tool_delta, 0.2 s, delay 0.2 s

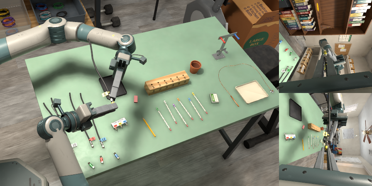R 8 962 641, 76 32 57, 40 -92 -2, 11. L 6 957 689, -18 15 -97, 11 -98 -17, 10. Camera 2071, 9 80 60, 99 -11 0

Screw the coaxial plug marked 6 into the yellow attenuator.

R500500500501500500489 L498507501542500560498
